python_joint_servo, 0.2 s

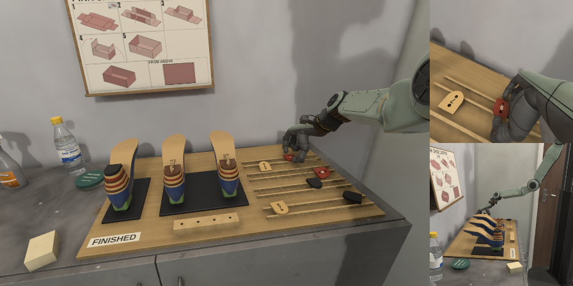R joints 37 19 56 30 -46 -26, 611 -265 30, 9 24 -97, 93 -37 -1, 33, tips 21 20 133, 21 92 134, 8 52 89, -14 48 80. Torso joints 827. Base. Camera 144 282 423, 80 -41 -43, -47 -88 -5
arm.servo_j([0.645, 0.331, 0.984, 0.524, -0.796, -0.454])
arm.gripper.move(0.033)
arm.move_thumb(0.021, 0.020, 0.133)
arm.move_index(0.021, 0.092, 0.134)
arm.move_middle(0.008, 0.052, 0.089)
arm.move_ring(-0.014, 0.048, 0.080)
torso.move(0.827)
base.move(0.000, 0.000, 0.000)

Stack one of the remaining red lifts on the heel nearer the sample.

arm.servo_j([0.641, 0.339, 0.949, 0.530, -0.767, -0.466])
arm.gripper.move(0.027)
arm.move_thumb(0.022, 0.024, 0.128)
arm.move_index(0.022, 0.087, 0.130)
arm.move_middle(0.008, 0.053, 0.089)
